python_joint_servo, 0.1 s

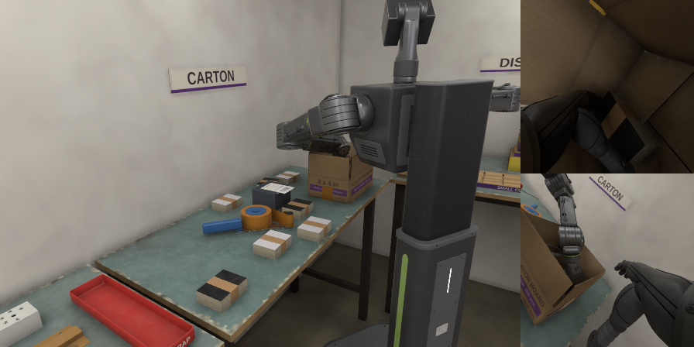R joints 104 94 -106 119 121 -42 -41, 440 -305 246, 20 24 -95, 60 73 31, 81, tips 13 -31 89, 18 110 90, 3 111 91, -10 111 88, -26 105 69. L joints 71 5 -101 84 38 -51 32, 509 -123 36, 25 18 -95, -50 87 3, 81, tips 14 18 99, 17 -92 102, 4 -91 104, -10 -91 102, -24 -86 87. Torso joints 737. Base. Camera -690 776 531, 88 -37 -30, -40 -91 -4
right.servo_j([1.818, 1.648, -1.845, 2.072, 2.111, -0.724, -0.721])
right.gripper.move(0.081)
right.move_thumb(0.013, -0.031, 0.089)
right.move_index(0.018, 0.110, 0.090)
right.move_middle(0.003, 0.111, 0.091)
right.move_ring(-0.010, 0.111, 0.088)
right.move_little(-0.026, 0.105, 0.069)
left.servo_j([1.242, 0.095, -1.763, 1.458, 0.658, -0.898, 0.555])
left.gripper.move(0.081)
left.move_thumb(0.014, 0.018, 0.099)
left.move_index(0.017, -0.092, 0.102)
left.move_middle(0.004, -0.091, 0.104)
left.move_ring(-0.010, -0.091, 0.102)
left.move_little(-0.024, -0.086, 0.087)
torso.move(0.737)
base.move(0.000, 0.000, 0.000)

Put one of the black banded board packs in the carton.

right.servo_j([1.818, 1.648, -1.845, 2.072, 2.109, -0.725, -0.719])
left.servo_j([1.242, 0.094, -1.765, 1.458, 0.659, -0.901, 0.554])
left.move_thumb(0.011, 0.010, 0.102)
left.move_index(0.017, -0.079, 0.106)
left.move_middle(0.003, -0.086, 0.104)
left.move_ring(-0.010, -0.086, 0.104)
left.move_little(-0.024, -0.087, 0.086)
